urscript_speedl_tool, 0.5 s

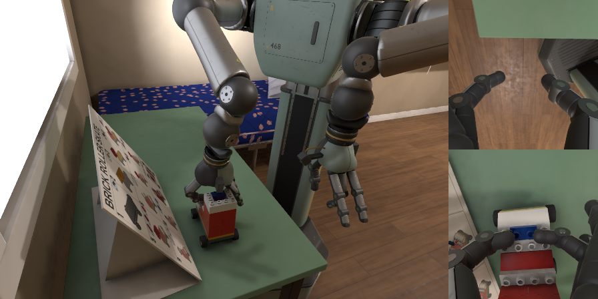R -15 467 538, -9 97 21, 96 3 29, 20, tips 0 -19 127, 23 78 145, 0 19 128, -23 80 145. L 257 399 496, 0 100 0, -31 0 95, 44, tips 0 32 145, 23 -103 129, 0 -30 147, -23 -103 129. Base. Camera 530, 3 50 86, 100 -5 0

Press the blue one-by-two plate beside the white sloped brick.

speedl(in_tool([0.002, -0.001, -0.015, 0.01, -0.01, 0.00]), a=5) # right
rq_move(246) # right
set_thumb([0.000, -0.023, 0.009]) # right
set_index([0.000, 0.000, 0.000]) # right
set_middle([0.000, 0.034, 0.015]) # right
set_ring([0.000, 0.000, 0.000]) # right
speedl(in_tool([0.001, -0.001, 0.000, 0.00, 0.00, 0.00]), a=5) # left
rq_move(167) # left
set_thumb([0.000, 0.000, 0.000]) # left
set_index([0.000, 0.000, 0.000]) # left
set_middle([0.000, 0.000, 0.000]) # left
set_ring([0.000, 0.000, 0.000]) # left
set_base([0.000, 0.000, 0.000])
